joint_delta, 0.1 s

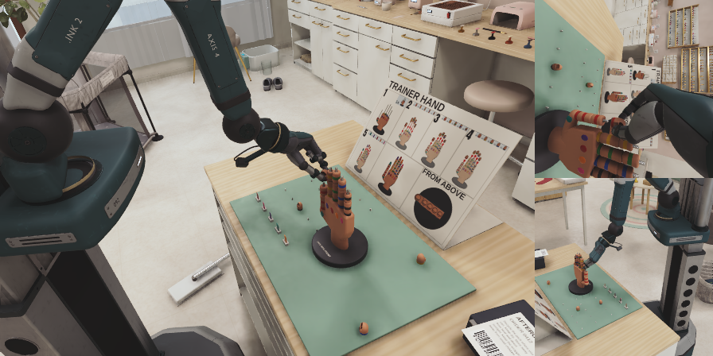R joints -22 38 132 -42 -54, 535 169 196, 57 -30 -77, 47 88 0, 5, tips 15 33 124, 15 62 125, 6 45 62. Torso joints 718. Base. Camera 465 -512 685, -7 81 -58, 99 0 -12

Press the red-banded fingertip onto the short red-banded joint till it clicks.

R500502499499500495t501513496i502487496m500500500 B500500500
